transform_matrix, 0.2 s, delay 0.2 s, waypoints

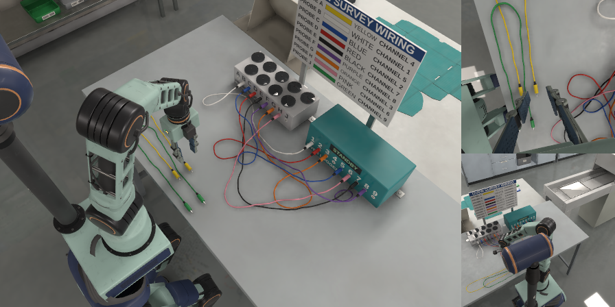R 308 113 82, 1 0 -100, 100 6 1, 43. Base. Camera -9 -526 1134, 33 43 -84, 78 -63 -2
matrix: -0.064 0.998 0.006 0.308 0.998 0.064 -0.003 0.113 -0.003 0.006 -1.000 0.082; gripper: 0.043
base: 0.000 0.000 0.000

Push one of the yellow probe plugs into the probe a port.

matrix: -0.031 0.999 0.007 0.302 1.000 0.031 -0.004 0.113 -0.004 0.007 -1.000 0.073
